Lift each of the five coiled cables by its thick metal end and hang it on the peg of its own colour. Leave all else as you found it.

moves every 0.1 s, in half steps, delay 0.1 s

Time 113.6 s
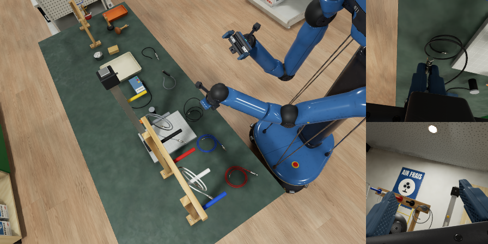C561 R531667418458442430447453571094e614756453 L501745400475591534419500441008e588722365

hold
L500500500
hold
hold
hold
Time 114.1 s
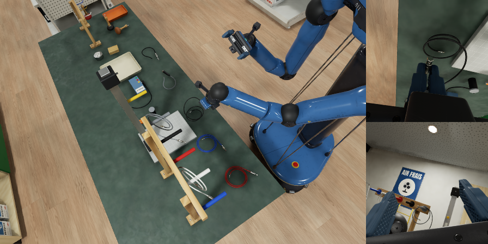C561 R531666417458442430447453571094e615754453 L501744400475591534419500441008e588720365

R502498500
hold
hold
L492478501494504503500
L481454504485508506500
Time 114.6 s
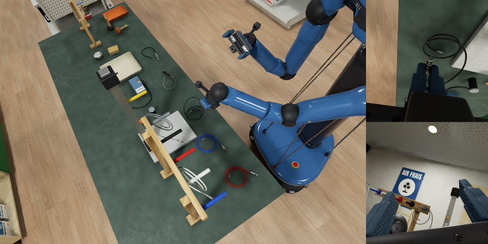C561 R531666417458442430447453571094e615754453 L500744400475591533419500441008e588719365

L473430507477512509500
L467414506473514511500
L468408502471514511500
L474412497469514511500
L484422484469514511500
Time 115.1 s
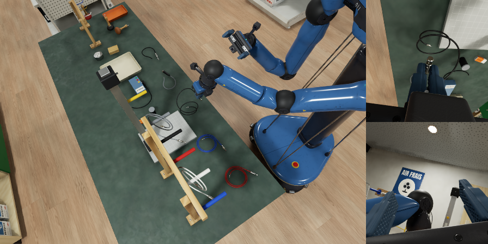C561 R531666417458441430447453571094e615754453 L492722401470594515413480454008e580704372

L495432469471516511500
L505442456470516513500
L512450447468514513500
L514454443469514511500
L516454443469514511500
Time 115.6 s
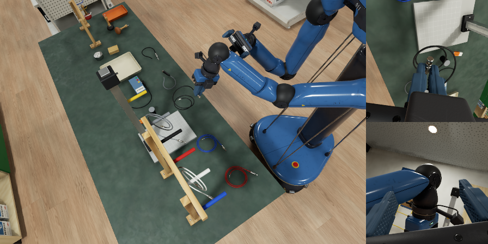C561 R531666417458442430447453571094e615754453 L493706391460591492412460476008e578698376

L517456442469514511500
L517456442469514511500
L517454442469514511500
L516454443469514511500
L516454443469514511500
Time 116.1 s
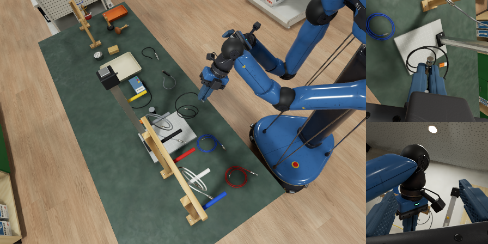C561 R531666417458442430447453571094e615754453 L497694376450583475414448500008e580703375

L516454443469514511500
L516452443469514511500
L516452445471514511500
L516452445471516511500
L516452445469516511500
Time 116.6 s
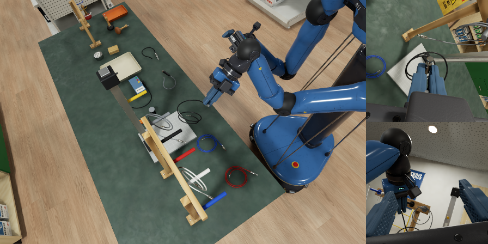C561 R531666417458442430447453571094e615754453 L502680360436566460423444530008e582707372

L516452445469514511500
L516452447468514513500
L516450447470514513500
L516450447471514511500
L516450447469514511500
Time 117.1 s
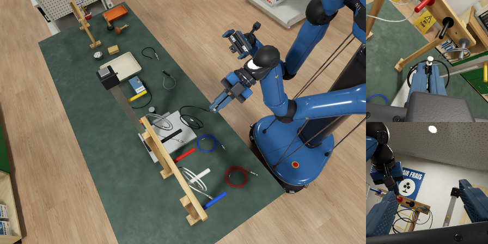C561 R531666417458442430447453571094e615754453 L507666345424546454435450557008e583712366

L518452448471514511500
L518454452473514511500
L515458457475512509500
L512466467479510508500
L509474475483508506500
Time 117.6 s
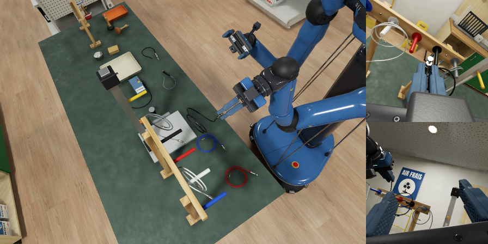C561 R531666417458442430447453571094e615754453 L511655332416528454447461575008e584715357

L506482483489504505500
L505488491494502503500
hold
hold
L500500500
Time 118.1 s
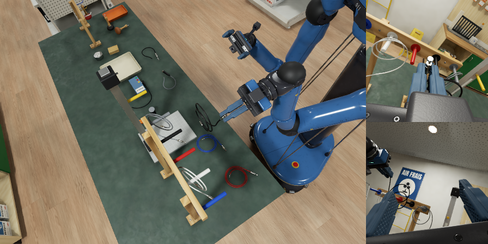C561 R531666417458442430447453571094e615754453 L512651328413520455451467581008e584716354

hold
hold
hold
hold
hold
R507508491504498500500 L492500495
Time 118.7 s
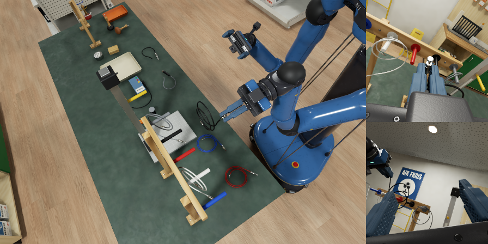C561 R531666417458442430447453571094e615754453 L512651328413520455451467581008e584716354

R514518481508496501500 L481502490
R521528470512496503500 L472506485
R526536463516494504500 L466508480
R529540459518492504500 L464508478
R529540459518492504500 L462506480
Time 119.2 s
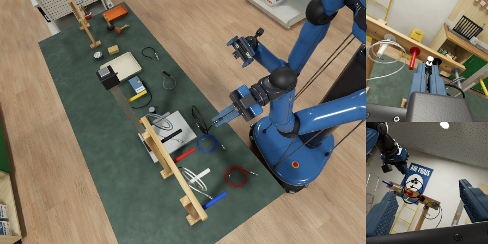C561 R536673410463448423445445563094e619754452 L505652324413520455451467580008e584716351

R530538463516494504500 L462506480
R528534467516494504500 L460504477
R521524476512494503500 L459504475
R512516485508496501500 L457502473
R505508492504498500500 L453502473
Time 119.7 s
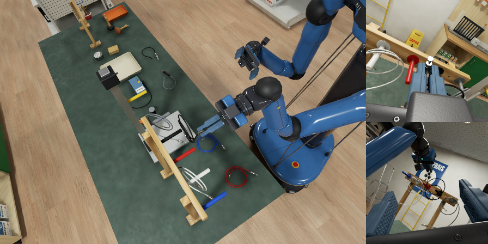C561 R543682402469458415444436553094e626754452 L494654318413520455451467581008e582713347

L453500475
L454506483504502504500
L456516495509502507500
L460530514515504510500
L467542526523506513500
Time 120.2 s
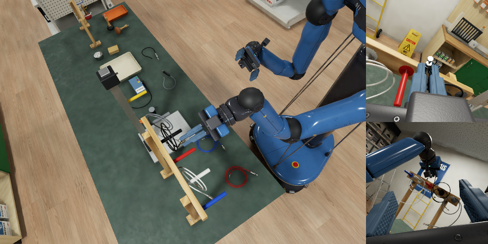C561 R543683401469459414444435552094e626754452 L481657313412519457453461579008e580709343

L477558530529506511500
L487570527531506508500
L498578516534504504500
L505582509534502502500
L506582503536502502500
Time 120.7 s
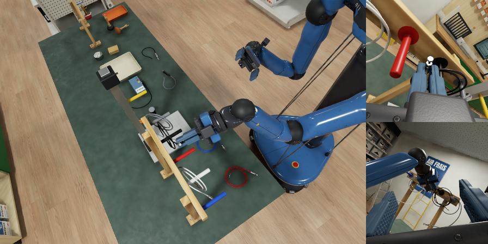C561 R543683401469459414444435552094e626754452 L476673319409523466460439568008e585717344

L506580501536502504500
L504576498536500506500
L504572496536498506500
L505570494533498508500
L505572494533498508500
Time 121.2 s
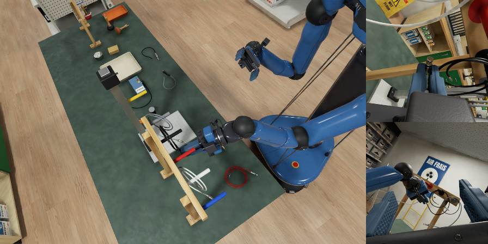C561 R543683401469459414444435552094e626754452 L478697319407528476464416540008e594727342

L502570496533498508500
L502562496531498508500
L504544496523498507500
L504528498514498504500
L502514500506500501500
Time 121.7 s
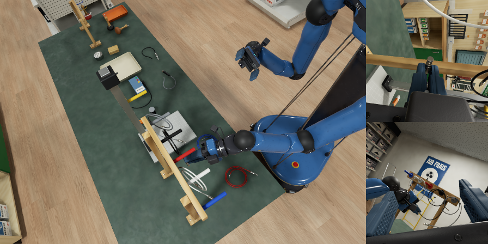C561 R543683401469459414444435552094e626754452 L478712318406527482470406517008e603735341

hold
hold
L500498498500500500519
hold
hold
hold
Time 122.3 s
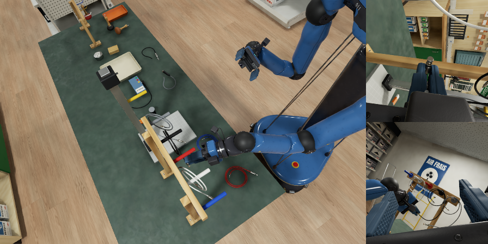C561 R543683401469459414444435552094e626754452 L479714318405528482470406514013e604735341

hold
hold
hold
hold
L504500502
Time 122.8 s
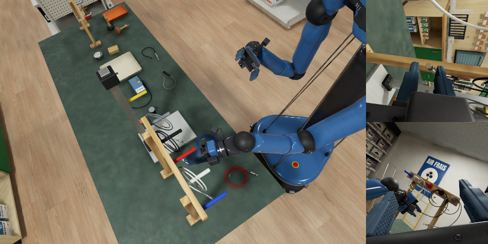C561 R543683401469459414444435552094e626754452 L479714318405528482470406514027e603735341

L519500512
L538502524
R502500500 L557508529504498496500
L568514526511496493500
L565524515517492490500
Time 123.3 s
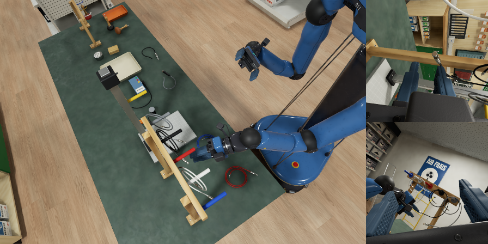C561 R543683401469459414444435552094e626754452 L484714321406528482470406513027e609740343

L558534503524490487500
L553540496528488485500
L551542492528486483500
L553542492528486481500
L553542492530488481500
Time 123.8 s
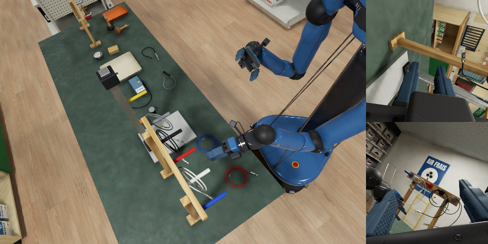C561 R543683401469459414444435552094e626754452 L503724323412544481458410488027e618745344

L551542492530488483500
L551542492528488483500
L553542494528486481500
L551540494528486483500
L551540494528488483500
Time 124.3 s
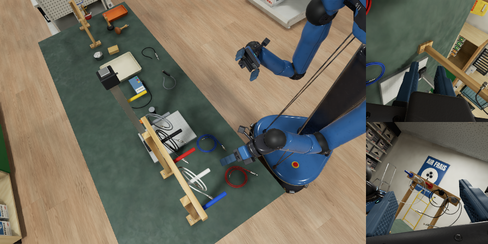C561 R543683401469459414444435552094e626754452 L517736322423563486447426459027e625748343

L553542496528488481500
L553540494528488483500
L553540494528488483500
L553540496528488483500
L553540496528486481500
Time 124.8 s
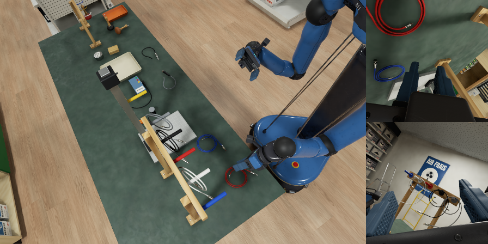C561 R543683401469459414444435552094e626754452 L531746320434575495444447437027e631750342

L551538496528486481500
L551538496530488483500
L553538496530488483500
L553538496528488483500
L547534497524488485500
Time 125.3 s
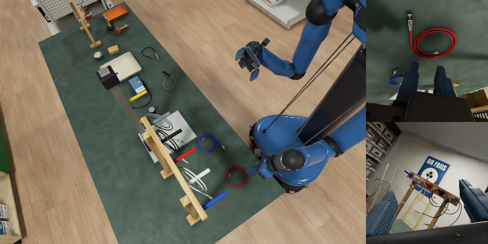C561 R543683401469459414444435552094e626754452 L547758319448585512447479418027e638752341

L538528498522490486500
L528518499515494490500
L516510500509496495500
L506504501
hold
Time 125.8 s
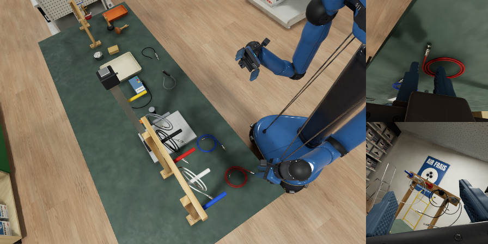C561 R543683401469459414444435552094e626754452 L556764318455586523453500412027e642752341

hold
L494510503500502500500
L485520506
L481530510500502500500
L481534512
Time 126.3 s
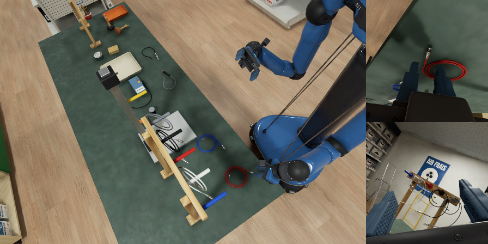C561 R543683401469459414444435552094e626754452 L555767319456586524452500412027e642753341

L485534510
L489528509500502500500
L493520505
L498512502
L500506500
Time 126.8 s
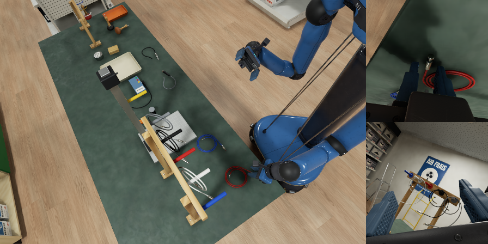C561 R543683401469459414444435552094e626754452 L551775322456587525451500413027e642753342

hold
hold
hold
L500500500500500500473
hold
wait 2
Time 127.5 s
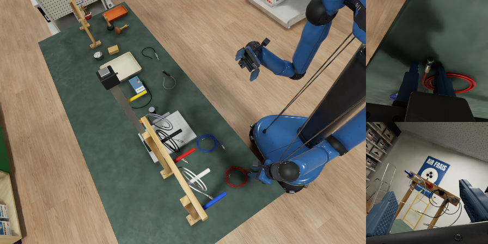C561 R543683401469459414444435552094e626754452 L551776322456587525451500413021e643753342

hold
hold
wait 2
L500484500
L500466500
L496450500498502502500
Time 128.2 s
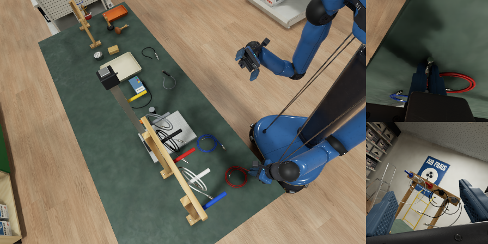C561 R543683401469459414444435552094e626754452 L551775322456587525451500413008e642753342

L494440499493504505500
L492434499489508509500
L488434499485512512500
L484432496480516518500
L482432496478518520500
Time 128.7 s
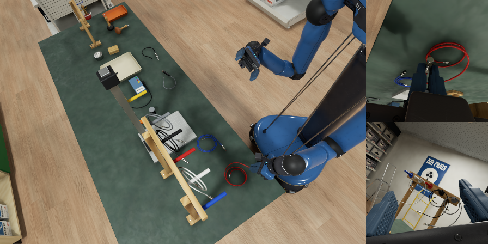C561 R543683401469459414444435552094e626754452 L549759321452585520446490416008e637751340

L480432496476516519500
L480432496476516519500
L480430498476516519500
L480428498476516519500
L480428496474516519500
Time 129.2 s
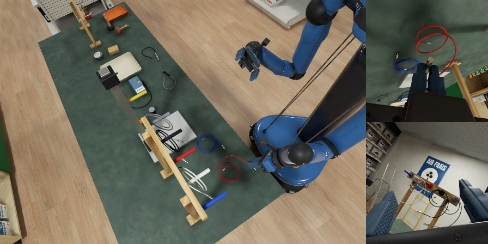C561 R543683401469459414444435552094e626754452 L544742320441580511439464429008e631749338

L480428496474514519500
L480426498474514519500
L480426498472514519500
L480430496472514517500
L483436494470512515500
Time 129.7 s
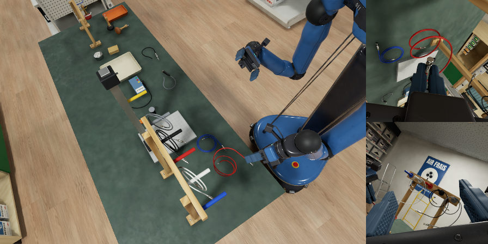C561 R543683401469459414444435552094e626754452 L538719319427568500439435454008e622746336

L485442494468512513500
L485448492469512511500
L485450490469512509500
L487450492469512509500
L487450492467512508500
